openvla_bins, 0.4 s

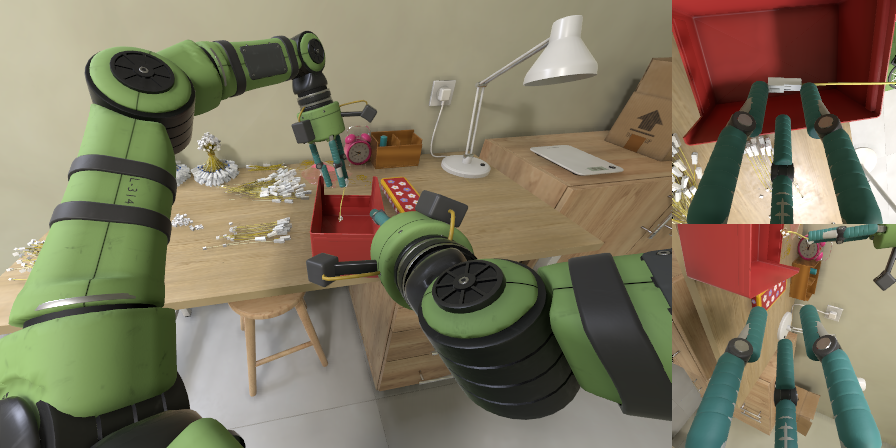R 69 5 371, -8 -24 97, -63 -74 -23, 31. L 4 -96 572, 27 85 45, 34 35 -87, 30. Camera 1195, 0 -79 -61

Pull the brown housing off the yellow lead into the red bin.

118 125 135 150 127 134 76 139 131 120 119 115 110 52
